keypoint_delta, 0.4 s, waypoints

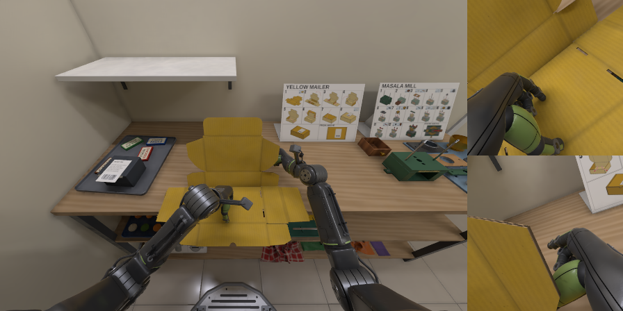R 123 468 480, -81 51 30, 33 -2 94, 70, tips 19 -11 123, 15 104 124, 6 44 75, -10 40 67, -21 39 60. L -16 524 280, 14 99 -8, -16 -5 -99, 44, tips 15 -6 124, 15 -86 125, 6 -43 74, -9 -40 66, -21 -39 59. Base. Head 0 43. Camera 543, 0 68 73, 100 0 0

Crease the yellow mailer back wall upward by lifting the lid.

R487510475517517448486519470t499493497i500502500m500500500l500500500 L501514502496495484499503492t500500500i502497502m500500500r500500500l500500501 B500500500
